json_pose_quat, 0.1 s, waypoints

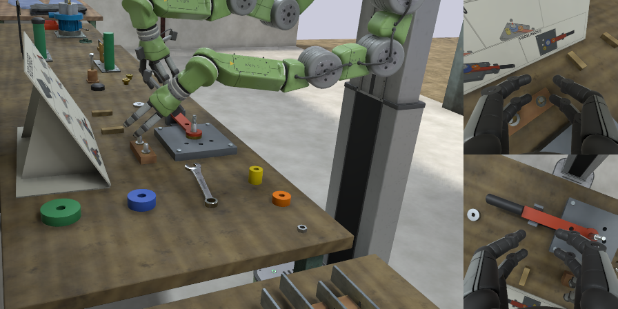R 606 -132 1032, -29 -11 -95, -37 93 0, 46, tips 18 -31 146, 18 31 146, -18 30 146, -18 -31 146. L 721 11 964, 59 -40 -70, -56 -83 0, 34, tips 19 27 147, 18 -23 146, -18 -23 146, -18 23 146. Base. Camera 1017 1225 1424, -40 -83 -39, -91 41 7
{"right": {"position": [0.606, -0.132, 1.032], "rotation": [0.155, 0.185, -0.970, 0.028], "gripper": 0.046, "thumb": [0.018, -0.031, 0.146], "index": [0.018, 0.031, 0.146], "middle": [-0.018, 0.030, 0.146], "ring": [-0.018, -0.031, 0.146]}, "left": {"position": [0.721, 0.011, 0.964], "rotation": [0.113, 0.882, -0.268, 0.371], "gripper": 0.034, "thumb": [0.019, 0.027, 0.147], "index": [0.018, -0.023, 0.146], "middle": [-0.018, -0.023, 0.146], "ring": [-0.018, 0.023, 0.146]}, "base": [0.000, 0.000, 0.000]}

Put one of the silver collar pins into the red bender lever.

{"right": {"position": [0.614, -0.132, 1.042], "rotation": [0.169, 0.325, -0.929, 0.060], "thumb": [0.019, -0.030, 0.146], "middle": [-0.018, 0.031, 0.146]}, "left": {"position": [0.720, 0.011, 0.964], "rotation": [0.116, 0.881, -0.273, 0.367], "gripper": 0.036, "thumb": [0.019, 0.025, 0.147], "index": [0.018, -0.025, 0.146], "middle": [-0.018, -0.025, 0.146], "ring": [-0.018, 0.025, 0.146]}, "base": [0.001, 0.000, 0.000]}
